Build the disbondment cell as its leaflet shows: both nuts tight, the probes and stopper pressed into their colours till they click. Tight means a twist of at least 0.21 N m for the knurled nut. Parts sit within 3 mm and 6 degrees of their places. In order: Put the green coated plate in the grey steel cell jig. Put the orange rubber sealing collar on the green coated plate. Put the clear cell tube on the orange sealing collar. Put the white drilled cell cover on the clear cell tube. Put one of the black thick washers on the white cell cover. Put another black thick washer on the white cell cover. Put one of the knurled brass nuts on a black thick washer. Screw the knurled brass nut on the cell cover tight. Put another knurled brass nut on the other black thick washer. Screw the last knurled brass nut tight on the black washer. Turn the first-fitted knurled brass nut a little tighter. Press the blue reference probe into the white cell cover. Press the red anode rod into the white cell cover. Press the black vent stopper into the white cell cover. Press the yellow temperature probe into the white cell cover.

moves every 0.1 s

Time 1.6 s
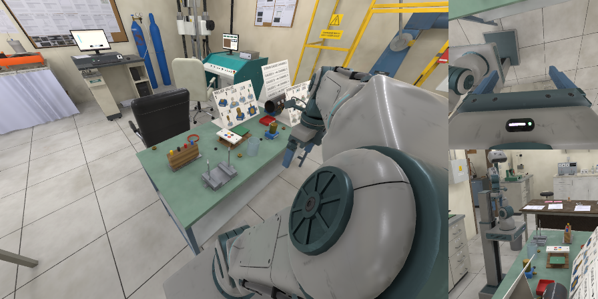C541 R557588335500600500581500559110e523526254

hold
B495500500
B481500499
B466500499
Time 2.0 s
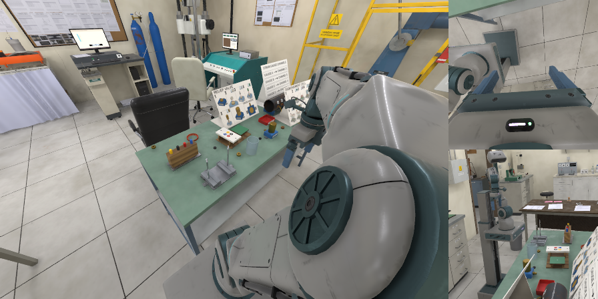C541 R557588335500600500581500559110e524526253

B456500499
B456500499
B465500499
B482500499
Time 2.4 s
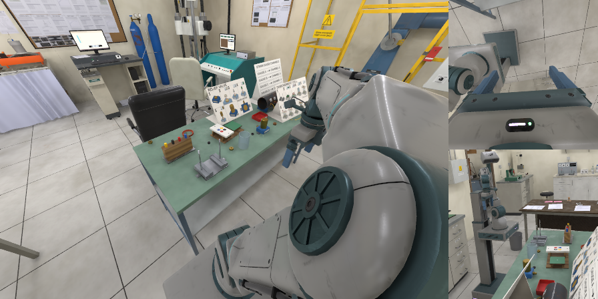C541 R557588335499600501581500559110e522526256

B496500497
B502500491
B502500483
B500500474
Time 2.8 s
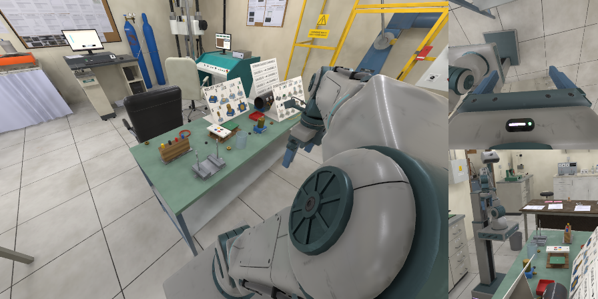C541 R557588335500600500581500559110e523526254

B500500467
B500500461
B500500455
R501500500 B500500448
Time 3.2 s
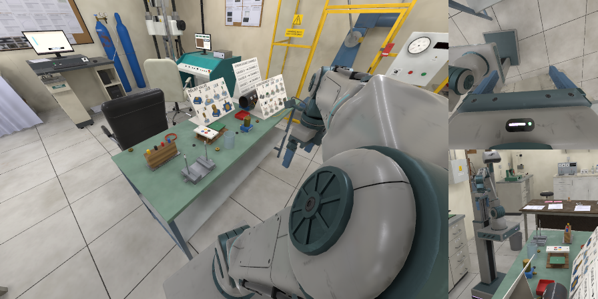C541 R557588335500600500581500559110e523526254

B500500442
R500500500 B500500436
B500500432
B500500427
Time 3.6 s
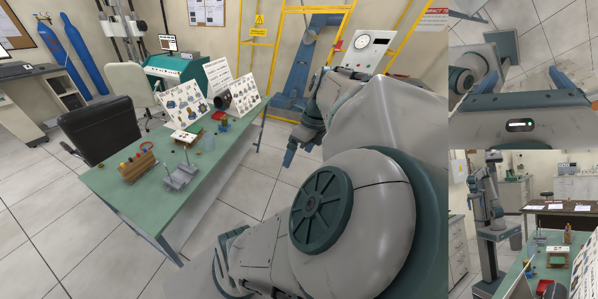C541 R557588335500600500581500559110e523526254

B500500423
B500500420
B500500417
B500500415
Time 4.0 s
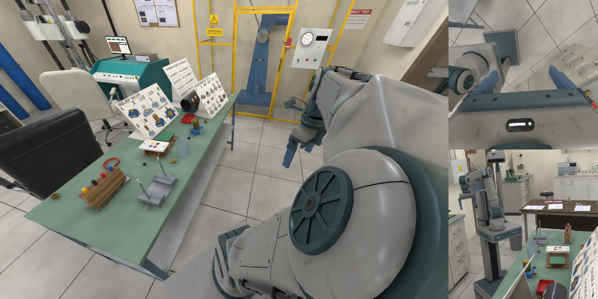C541 R557588335500600500581500559110e523526254

B500500414
B500500413
B500500413
B500500414
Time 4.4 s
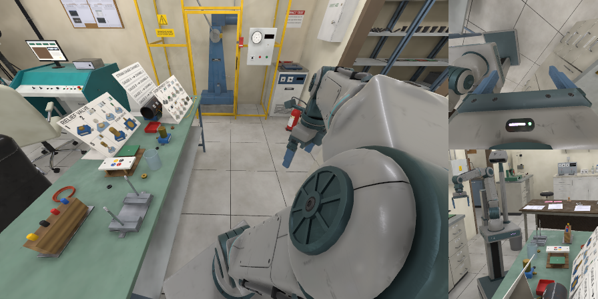C541 R557588335500600500581500559110e523526254

B500500416
B500500418
B500500421
B500500425
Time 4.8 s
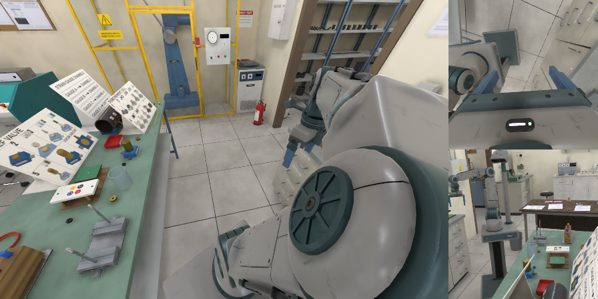C541 R557588335500600500581500559110e523526254

B500500429
B500500434
B501500439
B501500445
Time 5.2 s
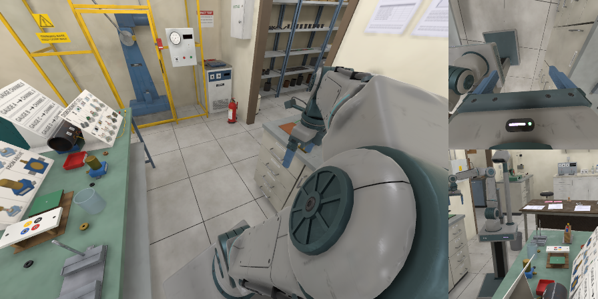C541 R557588335500600500581500559110e523526254

B500500451
B499500458
B500500465
B500500472
